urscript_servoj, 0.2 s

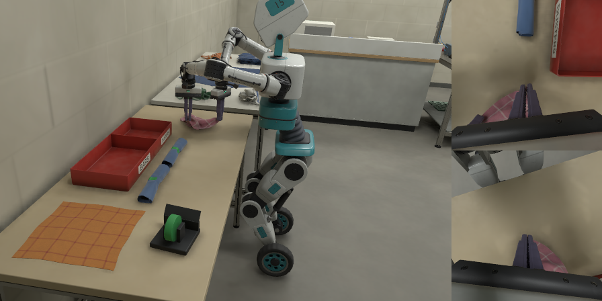R joints 118 6 -116 108 111 -61 115, 346 17 60, 1 1 -100, 41 91 1, 2. L joints 109 28 -111 91 106 -78 -22, 493 132 85, 0 0 -100, 98 17 1, 6. Torso joints 293. Base. Camera 43 1951 770, 12 -90 -42, -99 -16 5
servoj([2.0525, 0.0974, -2.0211, 1.8903, 1.9459, -1.0717, 2.0104]) # right
rq_move(250) # right
servoj([1.8975, 0.4950, -1.9425, 1.5922, 1.8540, -1.3594, -0.3833]) # left
rq_move(243) # left
set_torso([0.293])
set_base([0.000, 0.000, 0.0000])

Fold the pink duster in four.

servoj([2.0879, 0.1598, -1.9800, 1.9388, 1.9804, -1.1185, 1.9209]) # right
rq_move(255) # right
servoj([1.9490, 0.4933, -1.9489, 1.6109, 1.9036, -1.3783, -0.3500]) # left
rq_move(247) # left
set_torso([0.294])
